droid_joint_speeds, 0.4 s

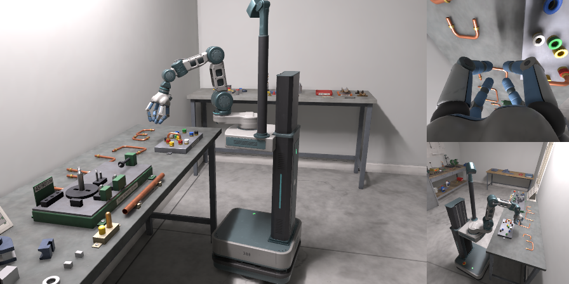R joints -17 -20 1 117 -4 42 -95, 523 308 144, 24 26 -94, -72 70 0, 36, tips 0 -28 158, 27 0 158, 0 27 158, -27 0 158. Torso joints 578. Base. Camera -564 1973 606, 38 -88 -29, -92 -40 -2

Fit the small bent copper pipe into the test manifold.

[-0.10, 0.18, 0.13, -0.09, 0.19, -0.14, 0.87, 0.78, 0.000, 0.000, 0.000, 0.000, 0.000, 0.000, 0.000, 0.000, 0.000, 0.000, 0.000, 0.000, 0.000, 0.000, 0.000, 0.000]
